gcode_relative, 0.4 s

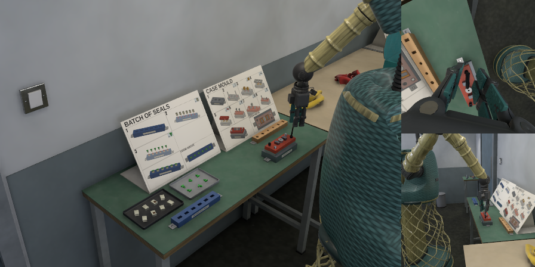R 684 -204 145, 0 0 -100, -96 28 0, 30. Base. Camera -655 904 1058, 78 -37 -50, -43 -90 0

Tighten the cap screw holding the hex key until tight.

G91 G1 X0.0 Y0.3 Z0.5 A0.3 B-0.1 C0.5 S29.7
